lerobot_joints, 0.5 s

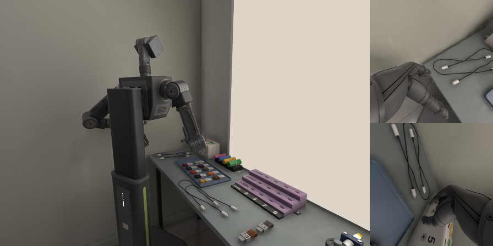R joints 6 20 -42 105 2 -55 -22, 451 -56 106, 42 -29 -86, 49 87 -5, 17, tips 13 19 105, 13 61 105, 5 36 63, -8 34 55, -18 33 50. L joints -46 37 2 137 22 -60 91, 262 232 140, 9 -65 -76, -57 -66 50, 81, tips 13 10 103, 18 -89 104, 3 -90 105, -11 -90 102, -24 -88 86. Torso joints 876. Base. Camera -735 -809 574, 81 56 -19, 56 -83 -2
{"right_j1.pos": 6.5, "right_j2.pos": 19.7, "right_j3.pos": -42.3, "right_j4.pos": 105.4, "right_j5.pos": 2.3, "right_j6.pos": -55.2, "right_j7.pos": -22.1, "right_grip.pos": 21, "right_thumb_x.pos": 12.8, "right_thumb_y.pos": 19.3, "right_thumb_z.pos": 104.6, "right_index_x.pos": 13.1, "right_index_y.pos": 61.0, "right_index_z.pos": 105.3, "right_middle_x.pos": 5.4, "right_middle_y.pos": 36.1, "right_middle_z.pos": 62.8, "right_ring_x.pos": -8.5, "right_ring_y.pos": 33.6, "right_ring_z.pos": 55.3, "right_little_x.pos": -18.0, "right_little_y.pos": 33.0, "right_little_z.pos": 50.1, "left_j1.pos": -46.4, "left_j2.pos": 36.9, "left_j3.pos": 2.4, "left_j4.pos": 136.9, "left_j5.pos": 22.4, "left_j6.pos": -60.1, "left_j7.pos": 91.4, "left_grip.pos": 100, "left_thumb_x.pos": 12.6, "left_thumb_y.pos": 10.3, "left_thumb_z.pos": 103.3, "left_index_x.pos": 17.7, "left_index_y.pos": -89.0, "left_index_z.pos": 104.3, "left_middle_x.pos": 3.4, "left_middle_y.pos": -89.5, "left_middle_z.pos": 105.2, "left_ring_x.pos": -10.6, "left_ring_y.pos": -90.1, "left_ring_z.pos": 102.1, "left_little_x.pos": -23.7, "left_little_y.pos": -87.9, "left_little_z.pos": 85.7, "t1.pos": 876.0, "forward.pos": 0.0, "left.pos": 0.0, "turn_left.pos": 0.0}

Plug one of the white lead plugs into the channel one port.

{"right_j1.pos": 20.9, "right_j2.pos": -3.3, "right_j3.pos": -43.6, "right_j4.pos": 67.7, "right_j5.pos": -11.1, "right_j6.pos": -48.3, "right_j7.pos": 1.3, "right_grip.pos": 18, "right_thumb_x.pos": 12.9, "right_thumb_y.pos": 19.6, "right_thumb_z.pos": 104.1, "right_index_x.pos": 12.9, "right_index_y.pos": 58.7, "right_index_z.pos": 105.0, "right_middle_x.pos": 5.4, "right_middle_y.pos": 36.1, "right_middle_z.pos": 61.7, "right_ring_x.pos": -8.5, "right_ring_y.pos": 33.7, "right_ring_z.pos": 55.1, "right_little_x.pos": -17.8, "right_little_y.pos": 33.0, "right_little_z.pos": 49.5, "left_j1.pos": -46.5, "left_j2.pos": 36.9, "left_j3.pos": 2.4, "left_j4.pos": 136.9, "left_j5.pos": 22.5, "left_j6.pos": -60.1, "left_j7.pos": 91.4, "left_grip.pos": 100, "left_thumb_x.pos": 12.6, "left_thumb_y.pos": 10.3, "left_thumb_z.pos": 103.3, "left_index_x.pos": 17.8, "left_index_y.pos": -89.0, "left_index_z.pos": 104.3, "left_middle_x.pos": 3.4, "left_middle_y.pos": -89.5, "left_middle_z.pos": 105.3, "left_ring_x.pos": -10.6, "left_ring_y.pos": -90.1, "left_ring_z.pos": 102.1, "left_little_x.pos": -23.7, "left_little_y.pos": -87.8, "left_little_z.pos": 85.8, "t1.pos": 875.7, "forward.pos": -0.1, "left.pos": -0.1, "turn_left.pos": 0.0}
